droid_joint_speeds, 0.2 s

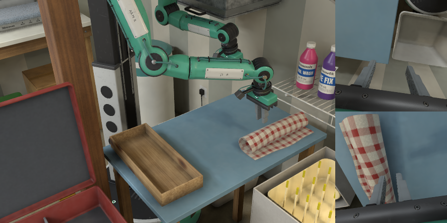R joints 25 8 -35 67 24 -78 -31, 592 -104 888, 6 11 -99, -86 51 0, 21. L joints -11 6 -20 104 -8 -87 79, 388 190 894, 13 15 -98, -85 52 -3, 60. Torso joints 945. Base. Camera 846 -1329 1690, -40 75 -53, 90 44 -5

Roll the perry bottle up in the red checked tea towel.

[-0.07, -0.01, -0.02, 0.03, -0.04, 0.04, 0.04, 0.81, 0.00, 0.00, 0.00, 0.00, 0.00, 0.00, 0.00, 0.46, 0.000, 0.000, 0.000, 0.00]
